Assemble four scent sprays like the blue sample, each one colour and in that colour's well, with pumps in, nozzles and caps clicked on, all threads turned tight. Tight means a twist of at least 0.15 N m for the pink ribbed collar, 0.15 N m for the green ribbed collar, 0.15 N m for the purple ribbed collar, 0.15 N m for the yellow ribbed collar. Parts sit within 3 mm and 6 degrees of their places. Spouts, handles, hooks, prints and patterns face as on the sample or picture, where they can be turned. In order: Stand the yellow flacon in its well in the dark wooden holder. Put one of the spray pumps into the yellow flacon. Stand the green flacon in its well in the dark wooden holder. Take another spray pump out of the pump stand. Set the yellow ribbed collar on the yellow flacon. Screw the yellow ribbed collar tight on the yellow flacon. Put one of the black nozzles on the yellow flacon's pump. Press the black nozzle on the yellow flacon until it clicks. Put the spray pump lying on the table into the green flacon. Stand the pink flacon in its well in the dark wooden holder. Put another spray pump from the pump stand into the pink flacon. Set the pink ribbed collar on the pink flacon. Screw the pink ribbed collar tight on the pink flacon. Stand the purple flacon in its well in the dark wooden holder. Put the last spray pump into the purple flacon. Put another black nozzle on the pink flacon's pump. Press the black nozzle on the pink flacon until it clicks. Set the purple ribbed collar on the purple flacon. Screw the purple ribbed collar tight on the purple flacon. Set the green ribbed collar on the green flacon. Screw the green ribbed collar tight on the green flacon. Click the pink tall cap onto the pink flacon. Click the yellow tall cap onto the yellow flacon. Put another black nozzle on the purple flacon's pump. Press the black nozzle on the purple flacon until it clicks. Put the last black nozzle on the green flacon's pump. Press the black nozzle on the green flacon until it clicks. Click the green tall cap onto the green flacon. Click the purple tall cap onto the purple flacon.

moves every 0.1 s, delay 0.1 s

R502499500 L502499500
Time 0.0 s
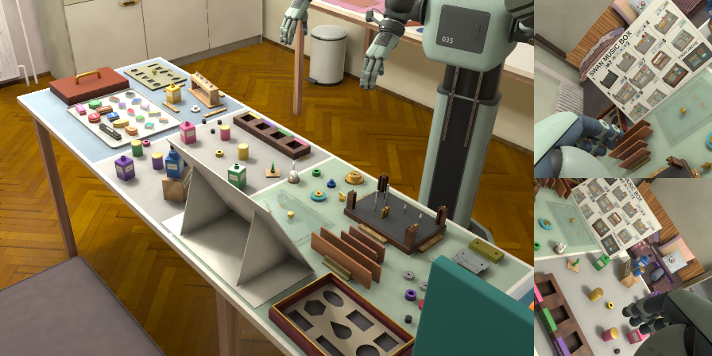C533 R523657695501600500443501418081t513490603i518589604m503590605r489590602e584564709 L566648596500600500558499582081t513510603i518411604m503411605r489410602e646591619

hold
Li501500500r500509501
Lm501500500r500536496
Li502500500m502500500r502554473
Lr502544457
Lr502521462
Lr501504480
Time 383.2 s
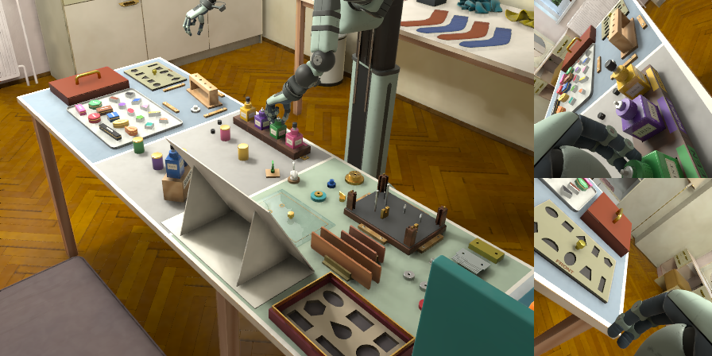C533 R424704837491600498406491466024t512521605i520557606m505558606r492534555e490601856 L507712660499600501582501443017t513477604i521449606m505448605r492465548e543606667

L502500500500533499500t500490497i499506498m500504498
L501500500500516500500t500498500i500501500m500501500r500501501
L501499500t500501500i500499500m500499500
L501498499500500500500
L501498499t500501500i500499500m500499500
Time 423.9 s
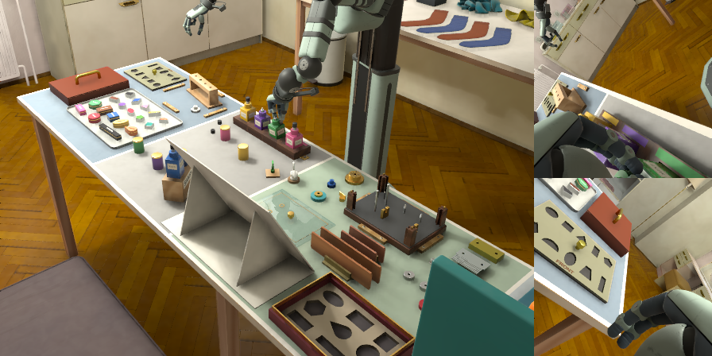C533 R424704837491600498406491466024t512521605i520557606m505558606r492534555e490601856 L509712661501600500540500408004t513470603i518459603m506447605r491464547e542612665

L497496498m499509496
L497492498t496494498i501498500
L497487499
L497484499t496494498
L498486499t501491497i500501501m499507498
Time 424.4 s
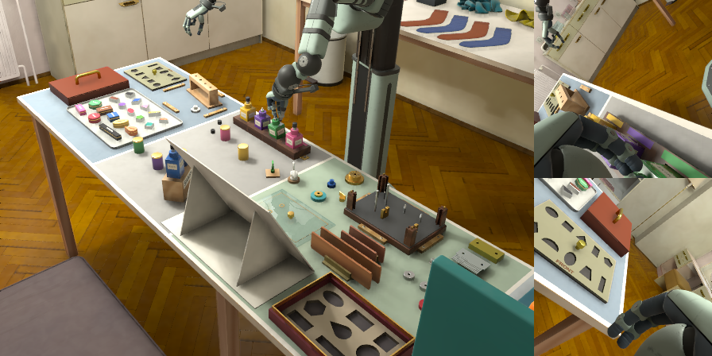C533 R424704837491600498406491466024t512521605i520557606m505558606r492534555e490601856 L508708661501600500540500408004t512470604i519456603m506450605r491464547e543610665

L501490499500500500500
L502493499i500501500m500500501
Lt501503501i500496501m500496501r500501501
Lt501514503i501487502m500487502r500502505
Lt500521503i501483501m500482502r500502506
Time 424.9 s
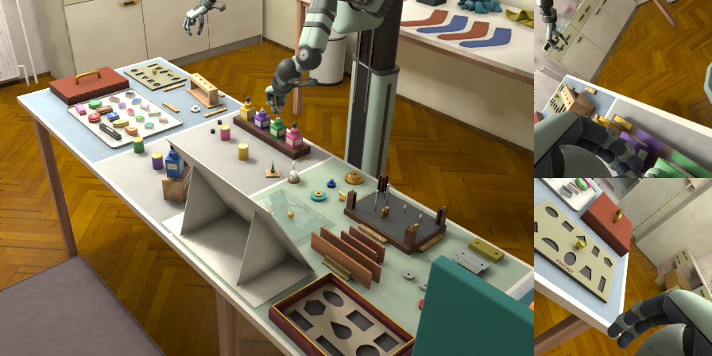C533 R424704837491600498406491466024t512521605i520557606m505558606r492534555e490601856 L508705661500600500540500408000t512465602i519454604m505453604r491465548e544606666

Lt500518502i500484500
Lr500500504
hold
hold
hold
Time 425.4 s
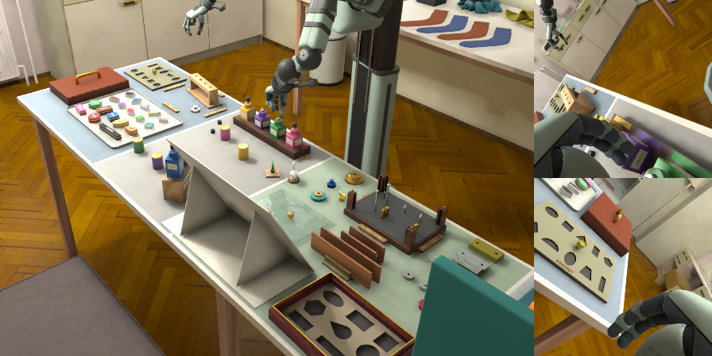C533 R424704837491600498406491466024t512521605i520557606m505558606r492534555e490601856 L508705661500600500540500408036t513485605i520436605m505436606r491466555e544606666

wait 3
L501499500t500499500i500501500m500501500
L501498500
hold
L501498501
L501496501
L501495500500498500500
